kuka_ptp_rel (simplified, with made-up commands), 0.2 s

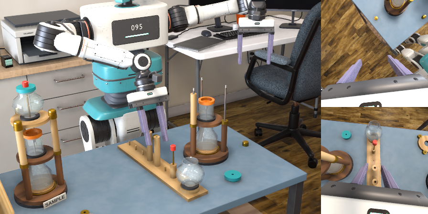R joints 105 32 -115 107 -109 65 85, 535 -131 107, 42 -2 -91, -6 -100 -1, 50. L joints 118 71 -98 105 -76 106 2, 400 380 258, 0 0 -100, -55 -83 0, 100. Torso joints 392. Base. Camera 1709 -756 779, -81 44 -39, 49 87 -2

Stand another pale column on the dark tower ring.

R: GRIP(9.7)
